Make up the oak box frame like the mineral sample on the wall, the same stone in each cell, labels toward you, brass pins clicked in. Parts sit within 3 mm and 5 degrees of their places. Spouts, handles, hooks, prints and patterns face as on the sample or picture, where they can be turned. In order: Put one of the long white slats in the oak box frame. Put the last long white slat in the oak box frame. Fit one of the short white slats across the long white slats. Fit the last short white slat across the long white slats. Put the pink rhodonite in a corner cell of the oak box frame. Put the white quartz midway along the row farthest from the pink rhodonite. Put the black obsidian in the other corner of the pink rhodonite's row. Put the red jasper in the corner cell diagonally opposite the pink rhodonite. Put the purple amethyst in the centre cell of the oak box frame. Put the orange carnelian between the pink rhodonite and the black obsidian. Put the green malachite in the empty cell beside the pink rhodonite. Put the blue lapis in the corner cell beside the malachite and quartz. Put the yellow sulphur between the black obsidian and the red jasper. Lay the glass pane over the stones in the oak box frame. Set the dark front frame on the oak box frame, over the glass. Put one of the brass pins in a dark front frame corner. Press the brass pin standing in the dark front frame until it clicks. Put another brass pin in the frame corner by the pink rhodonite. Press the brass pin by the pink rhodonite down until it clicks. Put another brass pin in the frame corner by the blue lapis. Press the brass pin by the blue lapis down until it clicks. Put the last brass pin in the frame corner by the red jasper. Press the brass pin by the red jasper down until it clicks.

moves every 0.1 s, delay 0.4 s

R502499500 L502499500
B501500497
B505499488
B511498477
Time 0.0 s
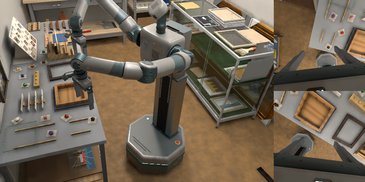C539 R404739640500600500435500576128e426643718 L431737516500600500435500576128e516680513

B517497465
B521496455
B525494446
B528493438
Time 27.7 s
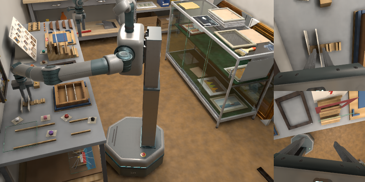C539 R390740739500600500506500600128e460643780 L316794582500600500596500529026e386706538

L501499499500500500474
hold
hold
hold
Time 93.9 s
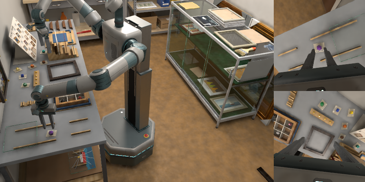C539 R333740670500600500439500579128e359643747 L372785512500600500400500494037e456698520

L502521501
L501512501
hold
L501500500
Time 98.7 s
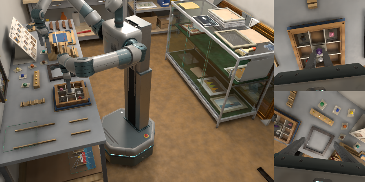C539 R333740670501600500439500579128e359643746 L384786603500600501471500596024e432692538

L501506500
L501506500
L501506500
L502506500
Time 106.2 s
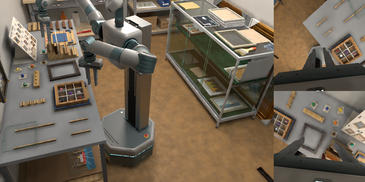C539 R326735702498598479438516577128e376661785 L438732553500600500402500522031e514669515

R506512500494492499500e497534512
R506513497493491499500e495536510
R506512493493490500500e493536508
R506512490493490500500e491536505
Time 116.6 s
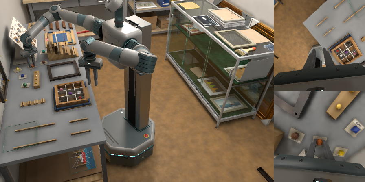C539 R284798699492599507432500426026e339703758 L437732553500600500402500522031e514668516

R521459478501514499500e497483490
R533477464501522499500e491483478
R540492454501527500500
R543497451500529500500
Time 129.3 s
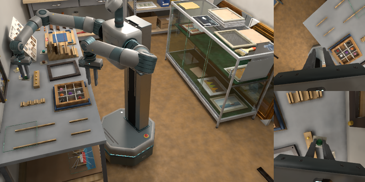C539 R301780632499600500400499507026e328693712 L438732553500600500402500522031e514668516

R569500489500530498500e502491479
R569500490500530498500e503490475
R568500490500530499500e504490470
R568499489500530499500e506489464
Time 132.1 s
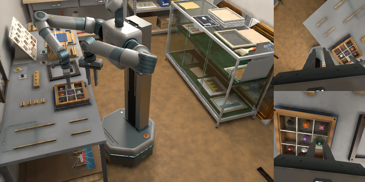C539 R380790619500600500471500596026e333685680 L438732553500600500402500522031e514668516

R500506501
R500506501
R500506501
R500506502
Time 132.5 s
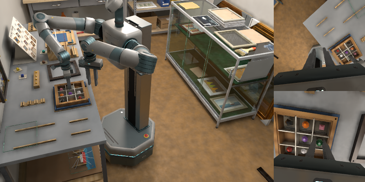C539 R380793619500600500471500596026e333687679 L438732553500600500402500522031e514668516

R500504502
hold
hold
hold
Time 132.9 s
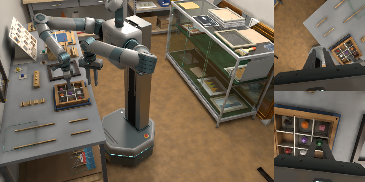C539 R380795619500600500471500596026e333689678 L438732553500600500402500522031e514668516

R501499501500500500510
R501499501500500500507
hold
hold
R500494501
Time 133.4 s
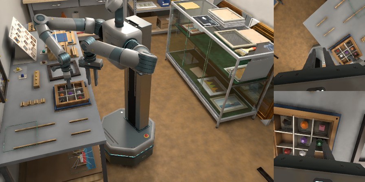C539 R380796619500600500471500596026e333690678 L438732553500600500402500522031e514668516

R500482501e503486502
R497470502499501500500
R491462506499504500500
R478466512500510500506
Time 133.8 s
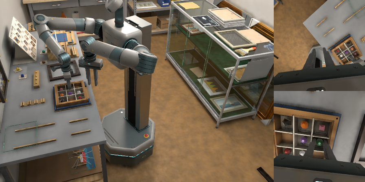C539 R380796619500600500471500596033e333690678 L438732553500600500402500522031e514668516

R461479518500517500500
R448492523500522500500
R441499526500524500500e492504551
R440500527500525500500e495504548
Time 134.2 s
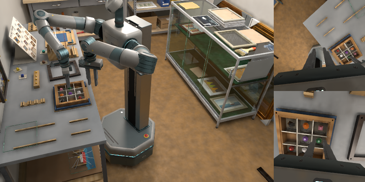C539 R378786620500600500474500596035e333683682 L438732553499600500402500522031e514668516

R440499527500525500500e497504545
R441499527500525501500
R441500527500525501500
R441500526500525501500
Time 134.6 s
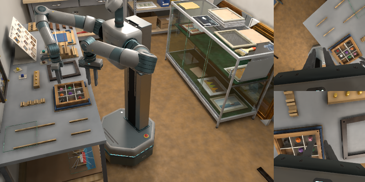C539 R360782628500600500500500600039e331682698 L438732553500600500402500522031e514668516

R440500526501525500500
R440500527501525500500e501507523
R441500526500525501500
R441499526500525501500e500514519
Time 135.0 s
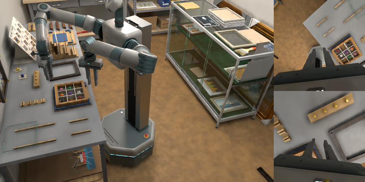C539 R339782637500600499531501595039e330684715 L438732553499600500402499522031e514668516

R441499526500525501500e499518515
R441500527500525501500e499515511
R441500526500525501500
R441499525500525501500
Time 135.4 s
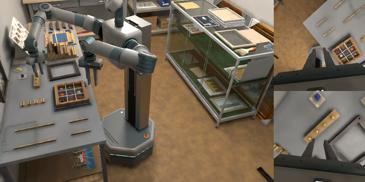C539 R317783646501600500558500581039e330687725 L438732553500600500402500522031e514668516

R442499525500525501500
R448501523500522501500
R460503518500517501500
R475505511501511501500
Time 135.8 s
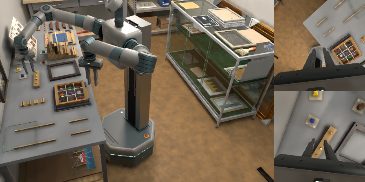C539 R296783655501600499581500559039e330692730 L437732553500600500402500522031e514668516

R489503505
Re499499493
hold
hold
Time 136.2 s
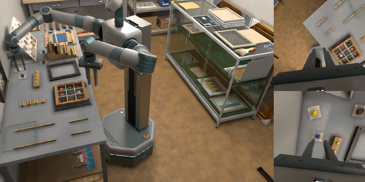C539 R278784663501600499593499537039e329695729 L437732553500600500402500522031e514668516

hold
R501508500
R501518500
R501527500
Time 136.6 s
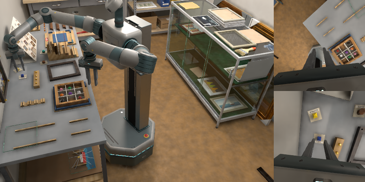C539 R276785664500600500594499534039e329696727 L438732553500600500402500522031e514668516

R501528500
R501525500
R501520501
R501512500
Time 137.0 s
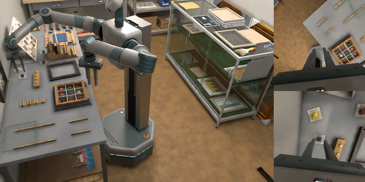C539 R276789663500600500594500534039e329697727 L438732553500600500402500522031e514668516

hold
R501500500
hold
R501499501500500501462
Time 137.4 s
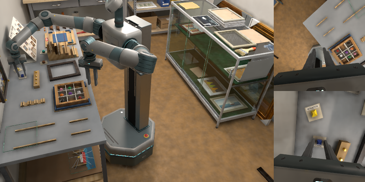C539 R276798663500600500594500534039e328702726 L437732553500600500402500522031e514668516

hold
hold
hold
hold
hold
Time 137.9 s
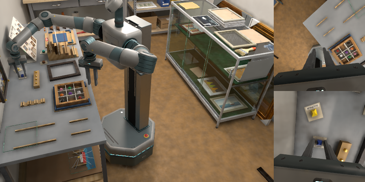C539 R276799663500600500594500534028e328703725 L438732553500600500402500522031e514668516

R501485500e500492497
R502469500e502484501
R507452498499498500500e503477505
R515448496500495499500e505476507
R532460490500488499500e505480509
R549478485500482500500e504486509
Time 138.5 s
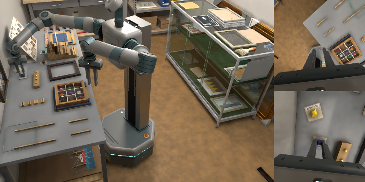C539 R276798663500600500594500534020e328702726 L437732553500600500402500522031e514668516

R561493481500478500500e503491508
R565498479500477499500e502493503
R565499479500477499500
R565499479500476499500
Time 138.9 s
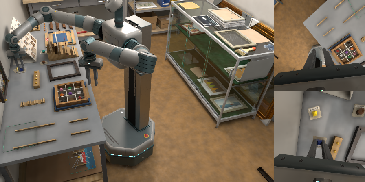C539 R280782662500600500592501540020e330693729 L438732553500600500402500522031e514668516

R565499479500476499500
R566499479500476499500
R566500479500477499500e497494480
R565500479500477499500e497492475
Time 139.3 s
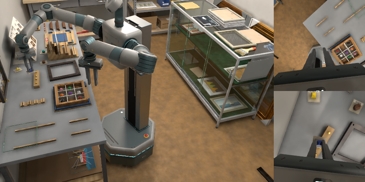C539 R302780655499600500577501563020e331690732 L438732553500600500402500522031e514668516

R565499478500477499500e497491470
R565499478500476499500e497494467
R565499479500476500500e498493462
R565499480500476500500e499493457
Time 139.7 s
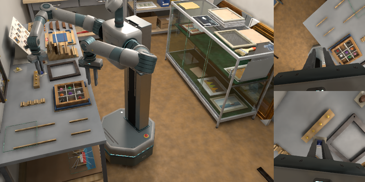C539 R325780647499600500555501583020e330688729 L438732553500600500402500522031e514668516

R565499480500477499500e500493454
R565499479500477499500e502494448
R565500479500477499500e505496443
R564500479500476499500e508496441
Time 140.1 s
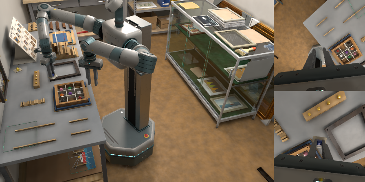C539 R348780639499600500529500596020e330685718 L438732553500600500402500522031e514668516

R564500480500476499500
R560502482500478499500
R545510487500484499500
R526517493500491499500
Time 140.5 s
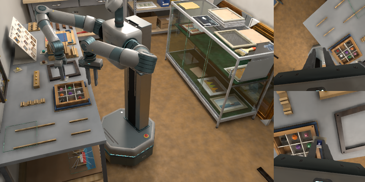C539 R371780632499600500500500600020e330682699 L438732553500600500402500522031e514668516

R511515498499496500500
hold
hold
hold
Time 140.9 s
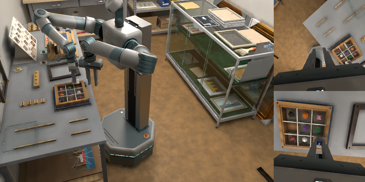C539 R392781625499600500474499597020e335682678 L438732553500600500402500522031e514668516

hold
hold
hold
R499500501
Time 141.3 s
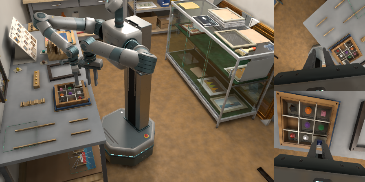C539 R394785624500600500470500596020e335685675 L438732553500600500402500522031e514668516

hold
R499500501
hold
hold
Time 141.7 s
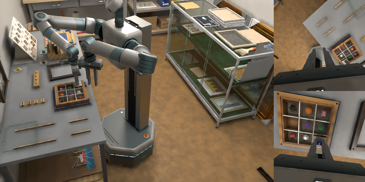C539 R394785624499600500470500596020e335685675 L438732553499600500402500522031e514668516

hold
R500500501
R500502501
R499505501
R500506501
R500506501
R500506502
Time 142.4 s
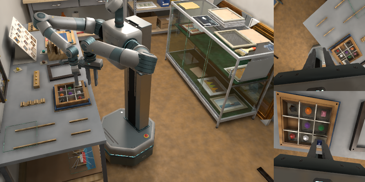C539 R394786624499600500470500596020e335685675 L438732553500600500402500522031e514668516

R500506502
R501506501
R501506501
R501506501
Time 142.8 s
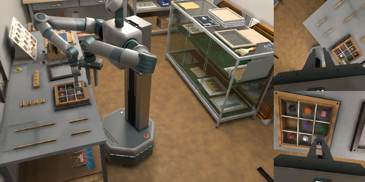C539 R394788623500600500470500596020e335687674 L438732553500600500402500522031e514668516

R500506501
R500506501
R500506501
R500506501
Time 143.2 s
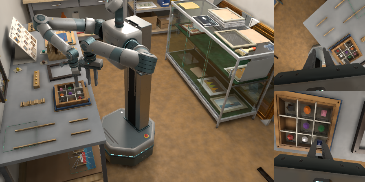C539 R394790624499600500470500596020e334689674 L438732553500600500402500522031e514668516

R500506502e500503498
R500507502
R501507501
R501506501
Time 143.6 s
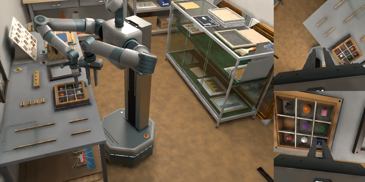C539 R394793623500600500470500596020e334691673 L438732553500600500402500522031e514668516

hold
R500499501
hold
hold
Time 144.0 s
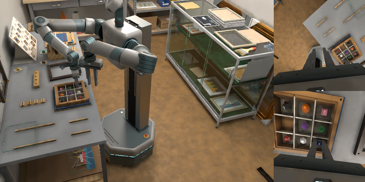C539 R394795624500600500470500596020e334692672 L438732553499600500402500522031e514668515

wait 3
R500499502500500500510
R500499502500500500507
hold
hold
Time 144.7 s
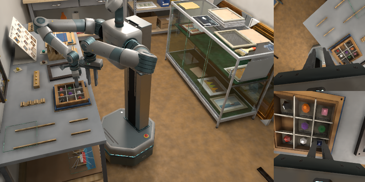C539 R394796623500600500470500596020e334692672 L438732553500600500402500522031e514668516

R500497501
R500486501
R499474502
R492465505500496499500
R482465510500492499512
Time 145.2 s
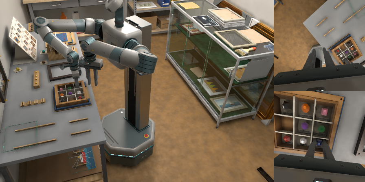C539 R394795624500600500470500596027e334692672 L438732553500600500402500522031e514668516

R466476518500485499500
R453488524501479499500
R444497528501475498500e488504564
R441500529502474498500e491506561
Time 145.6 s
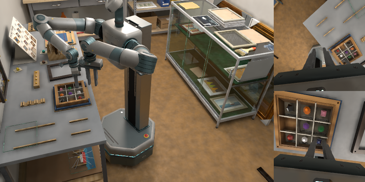C539 R393788624500600500469500595027e334687675 L438732553500600500402500522031e514668515

R441500529501474499500e495507557
R442500529502474499500
R442500529501474500500
R441500529502474500500
